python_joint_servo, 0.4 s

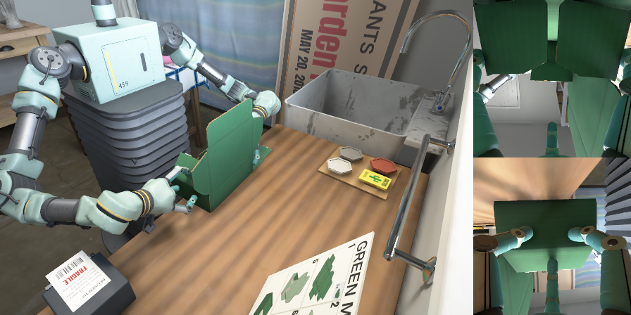R joints 42 45 -43 89 -87 89 23, 474 -142 838, -11 89 -43, -86 13 49, 58, tips 0 -39 145, 30 17 145, -33 20 145. L joints 31 38 -31 100 -90 76 38, 470 76 864, 3 -96 -26, 84 16 -51, 142, tips 0 94 139, 81 -48 139, -78 -45 142. Torso joints 283. Base. Camera 931 -494 1362, -49 63 -60, 79 61 0
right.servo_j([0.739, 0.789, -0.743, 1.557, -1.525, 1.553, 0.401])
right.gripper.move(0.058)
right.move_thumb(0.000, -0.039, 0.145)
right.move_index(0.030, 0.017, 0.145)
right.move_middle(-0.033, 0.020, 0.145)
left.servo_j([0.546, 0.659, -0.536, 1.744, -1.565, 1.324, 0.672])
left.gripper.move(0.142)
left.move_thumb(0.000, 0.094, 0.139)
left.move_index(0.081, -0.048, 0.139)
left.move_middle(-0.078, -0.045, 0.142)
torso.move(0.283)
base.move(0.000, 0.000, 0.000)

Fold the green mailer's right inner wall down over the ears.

right.servo_j([0.746, 0.799, -0.769, 1.642, -1.641, 1.458, 0.544])
right.gripper.move(0.074)
right.move_thumb(0.000, -0.043, 0.146)
right.move_index(0.037, 0.022, 0.146)
right.move_middle(-0.043, 0.024, 0.147)
left.servo_j([0.547, 0.657, -0.537, 1.741, -1.563, 1.325, 0.669])
left.move_thumb(0.000, 0.091, 0.141)
left.move_index(0.078, -0.045, 0.141)
left.move_middle(-0.078, -0.045, 0.141)
